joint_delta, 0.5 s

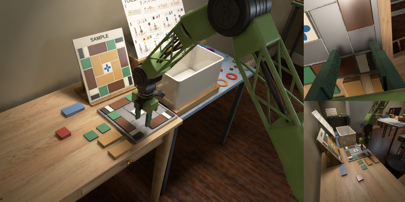R joints 5 41 106 0 34 89, 836 -63 47, 0 0 -100, -100 7 0, 51. Torso joints 533. Base. Camera 242 667 890, 48 -63 -61, -74 -66 10

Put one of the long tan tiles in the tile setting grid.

R410525447502528588500 B500500500
